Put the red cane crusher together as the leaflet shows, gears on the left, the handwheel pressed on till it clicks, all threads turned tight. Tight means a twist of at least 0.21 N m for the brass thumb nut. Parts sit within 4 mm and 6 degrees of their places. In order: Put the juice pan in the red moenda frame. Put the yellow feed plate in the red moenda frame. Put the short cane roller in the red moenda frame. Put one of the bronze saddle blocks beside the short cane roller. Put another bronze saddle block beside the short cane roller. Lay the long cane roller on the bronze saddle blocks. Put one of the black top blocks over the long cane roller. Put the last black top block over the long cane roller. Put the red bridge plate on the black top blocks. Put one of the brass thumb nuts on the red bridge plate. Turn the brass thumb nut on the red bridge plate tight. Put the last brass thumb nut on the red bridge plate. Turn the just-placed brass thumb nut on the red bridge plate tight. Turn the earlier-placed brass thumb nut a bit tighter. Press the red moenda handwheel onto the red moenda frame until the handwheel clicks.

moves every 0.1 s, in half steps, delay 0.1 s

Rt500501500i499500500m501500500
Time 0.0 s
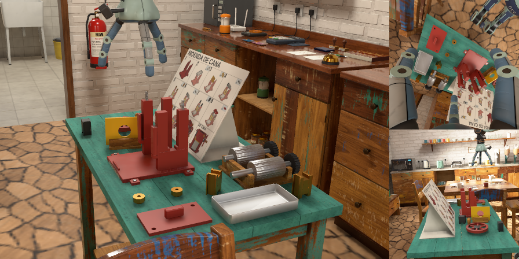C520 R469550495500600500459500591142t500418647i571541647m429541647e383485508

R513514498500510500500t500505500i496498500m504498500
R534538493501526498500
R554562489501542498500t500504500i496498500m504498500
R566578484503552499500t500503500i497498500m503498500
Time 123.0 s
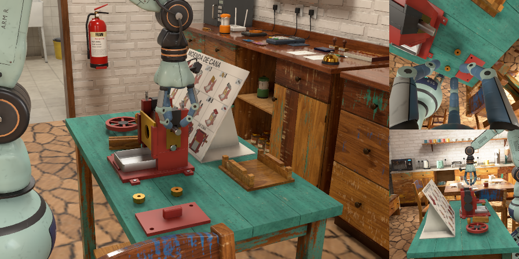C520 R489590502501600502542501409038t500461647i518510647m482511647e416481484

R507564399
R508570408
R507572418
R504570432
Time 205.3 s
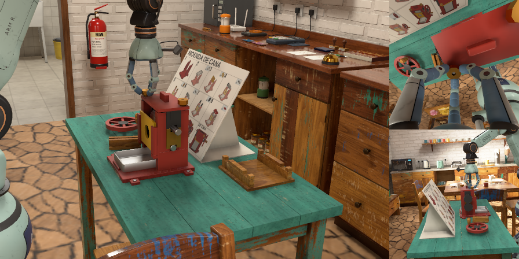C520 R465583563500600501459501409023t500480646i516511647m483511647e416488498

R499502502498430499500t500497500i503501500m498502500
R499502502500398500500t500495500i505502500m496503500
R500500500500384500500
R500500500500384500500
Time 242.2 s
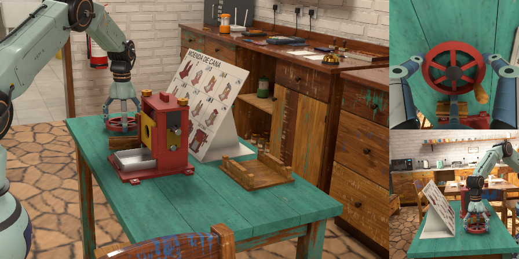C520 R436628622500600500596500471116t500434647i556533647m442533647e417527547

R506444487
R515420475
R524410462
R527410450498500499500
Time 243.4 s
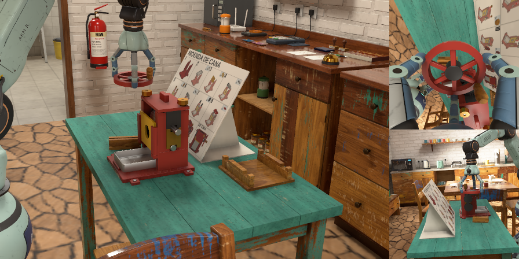C520 R452577595494599514593510464115t500434647i556533647m442533647e417493508

R533416439529518520500
R538426432529518520500
R542438426528518522500
R548454415528518524500
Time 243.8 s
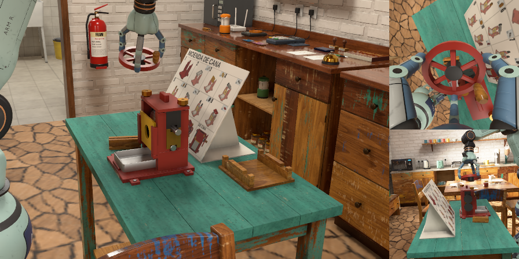C520 R459560581483591538583534456115t500434647i556533647m442533647e413486492

R552472410526518523500
R553488406525516525500
R553498406527514526500
R553506404526514528500
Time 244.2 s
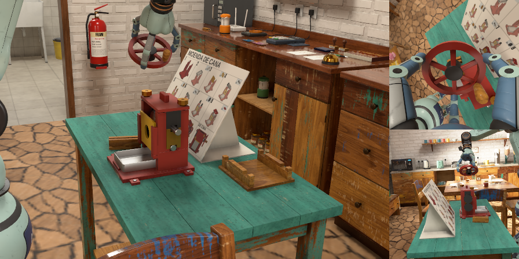C520 R470554562473577558569558456115t500434647i556533647m442534647e414484484

R553514404524514529500
R549530411524512529500
R547548417524512529500
R542566426523510531500
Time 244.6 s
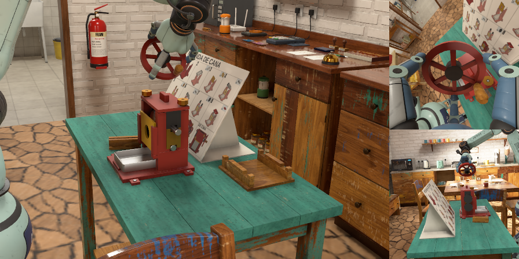C520 R481558542466556575549579464115t500434647i556533647m442534647e426489482

R534580436523508531500
R531590445525508532500
R527592452523506533500
R524590455521504530500
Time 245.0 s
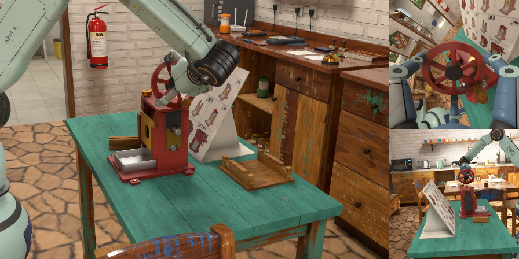C520 R489575528461532586527594477115t500434647i556533647m442534647e448503476

R520582460520504528500
R515574469517502525500
R512566477516502522500
R507558485513502517500
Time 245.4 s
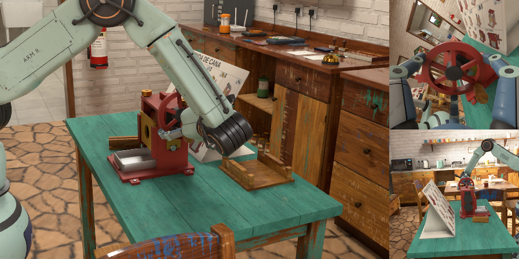C520 R493590521458513590508599490115t500434647i556533647m442534647e461517472

R505550491510500514500
R500536500506500508500
R496526505
R496514505
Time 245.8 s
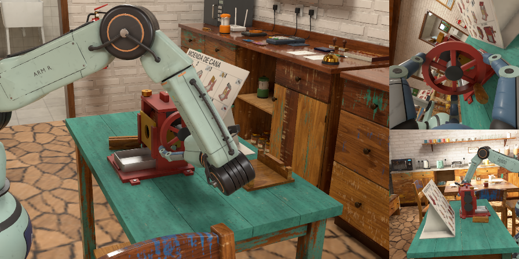C520 R494601519458500591497600498115t500434647i556533647m442534647e470531470

hold
Rt500546493i441465480m560466482
hold
hold
hold
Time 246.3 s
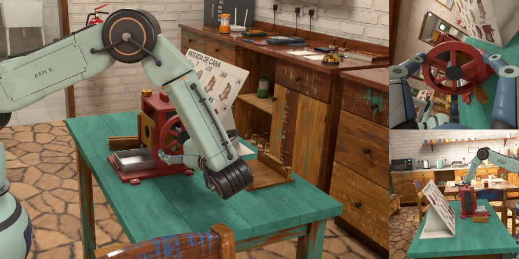C520 R494603520458501591497600498115t500435647i556533647m442534647e470531470

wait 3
R503498505502498501500
R504498508502496501500
R501498509
R497500508
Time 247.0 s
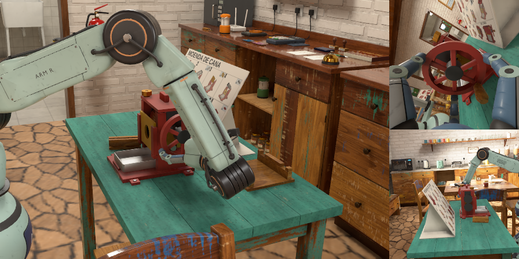C520 R494602521457500590497600499115t500435647i556533647m442534647e470532471

R496500507
R496500507
R495498509
R497498509
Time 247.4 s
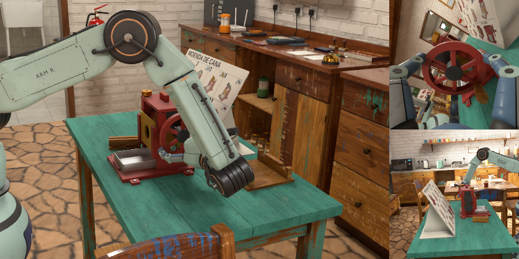C520 R493602523457500590497600499115t500435647i556533647m442534647e470532472

hold
hold
hold
R496498505502500501500
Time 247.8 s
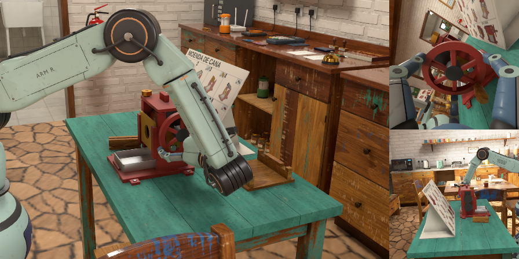C520 R493602524457500590497600499115t500435647i556533647m442534647e470532473

R494498511
R494500513
R494500513
R494498511
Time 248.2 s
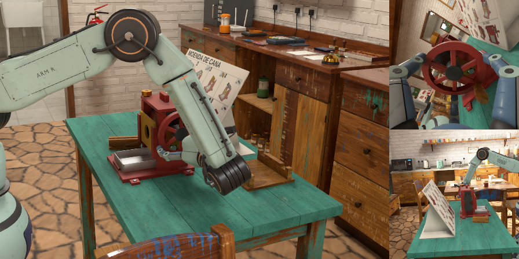C520 R492602526457499590497600499115t500435647i556533647m442534647e470531474

R495498509
R496500507
R496500507t500545494i440466481
R496500507
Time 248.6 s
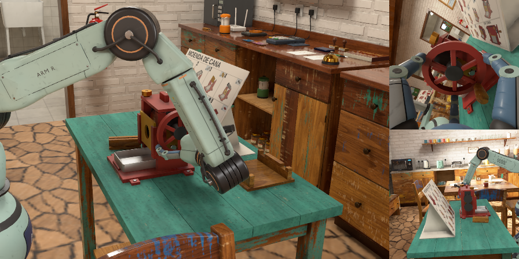C520 R491602527457499590497600499115t500435647i556533647m442534647e469531475

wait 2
R499500502
R501500498
R501500496
R502500494
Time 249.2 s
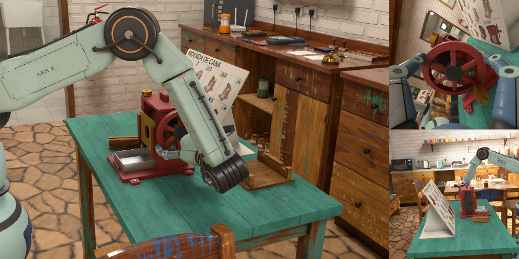C520 R491602527457499590497600499115t500435647i556533647m442534647e469531475

hold
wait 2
Rt500499502i491495503m507496503
Rt500496501i506503501m495503501
Rt500497502i505503501m496502502
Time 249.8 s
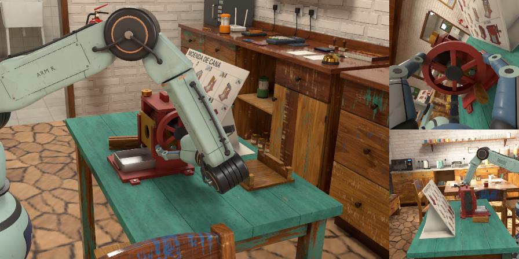C520 R491602527457499590497600499117t500434647i557533647m442534647e469531475

R501498498t500496501i507504500m495503501
R500500500t500492499i508505499m492505499
Rt500490497m495503498
Rt500494498i503501499m498501498
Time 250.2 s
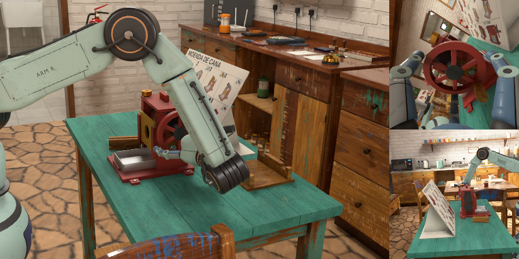C520 R491602526457499590497600499137t500425648i567539647m433539648e470531474

hold
Ri500499500
Rt500501500
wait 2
R508498482492502497500
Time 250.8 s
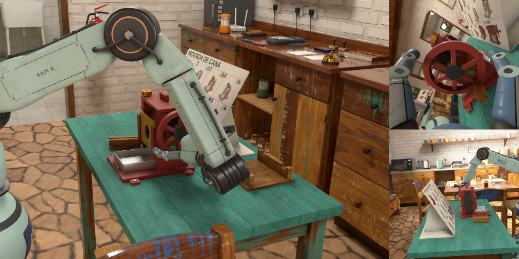C520 R491602526457499590497600499140t500422647i568539647m433540646e470531474

R519496462485502493500
R522492455478500490500
R520486454474500489500
R516474459473500487500
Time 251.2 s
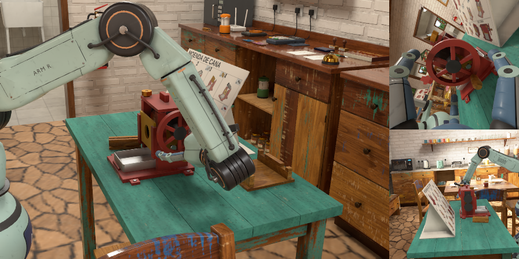C520 R495602520458510590501599490140t500422647i568539647m433540646e468527471

R511464461471498486500
R505456466473498487500
R501454473478500490500
R499458478484500492500
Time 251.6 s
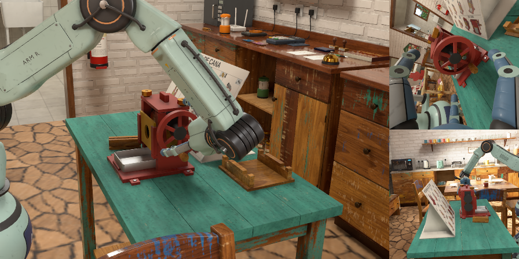C520 R497594510460534585512594467140t500422647i568539647m433540646e458513469

R499468485487500494500
R501482492
hold
hold
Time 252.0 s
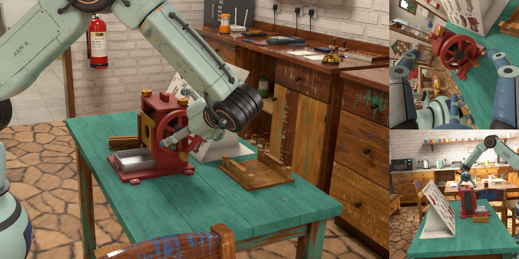C520 R497588507461542582515591460140t500422647i568539647m433540646e454509469

hold
hold
hold
hold
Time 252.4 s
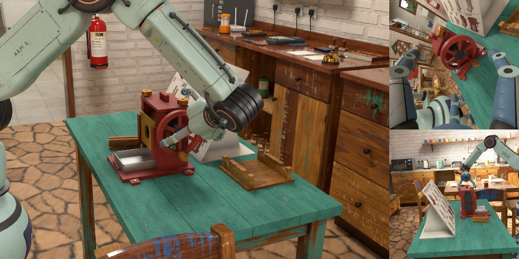C520 R497588507461542582515591460140t500422647i568539647m433540646e454509469

hold
hold
hold
hold
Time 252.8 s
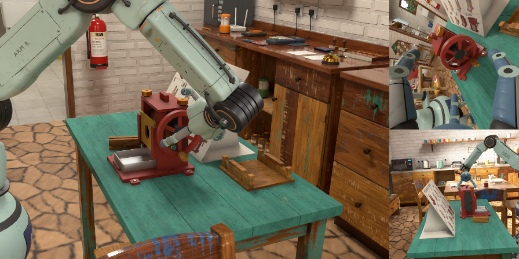C520 R497589507461542582515591461140t500422647i568539647m433540646e454509469

done
